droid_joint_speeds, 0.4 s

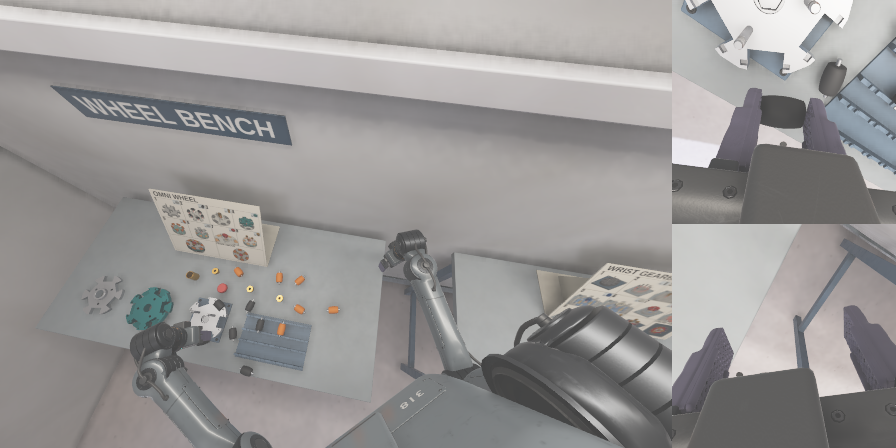R joints -20 -6 17 112 0 -91 -16, 300 -330 982, 0 0 -100, -3 -100 0, 94. L joints 1 -1 26 91 -28 -93 -12, 409 375 978, 0 0 -100, -25 -97 0, 37. Torso joints 698. Base. Camera 212 -30 1809, 36 -21 -91, -50 -87 0

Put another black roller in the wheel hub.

[0.00, 0.00, 0.00, 0.00, 0.00, 0.00, 0.00, 0.00, 0.11, 0.22, -0.15, -0.51, 0.17, 0.37, 0.12, 0.74, 0.000, 0.000, 0.000, 0.000]
